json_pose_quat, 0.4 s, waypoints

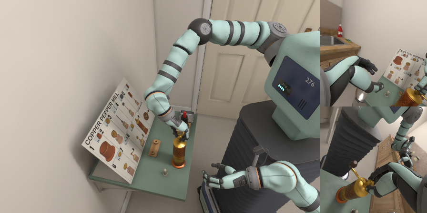R 448 -44 1054, 0 1 -100, -75 66 0, 12, tips 13 26 104, 20 51 105, 5 49 105. L 393 131 1086, 44 -77 -47, -87 -50 0, 32, tips 13 -17 105, 20 -62 105, 6 -61 105. Base. Camera 595 397 1686, -12 -70 -70, -98 20 -3
{"right": {"position": [0.448, -0.044, 1.054], "rotation": [0.003, -0.410, 0.912, 0.003], "gripper": 0.012, "thumb": [0.013, 0.026, 0.104], "index": [0.020, 0.051, 0.105], "middle": [0.005, 0.049, 0.105]}, "left": {"position": [0.393, 0.131, 1.086], "rotation": [0.259, 0.742, -0.429, 0.446], "gripper": 0.032, "thumb": [0.013, -0.017, 0.105], "index": [0.020, -0.062, 0.105], "middle": [0.006, -0.061, 0.105]}, "base": [0.000, 0.000, 0.000]}

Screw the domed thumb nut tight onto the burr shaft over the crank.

{"right": {"position": [0.447, -0.042, 1.054], "rotation": [0.000, -0.507, 0.862, 0.001], "gripper": 0.000, "thumb": [0.013, 0.034, 0.102], "index": [0.019, 0.047, 0.104], "middle": [0.005, 0.046, 0.103]}, "left": {"position": [0.393, 0.132, 1.086]}}
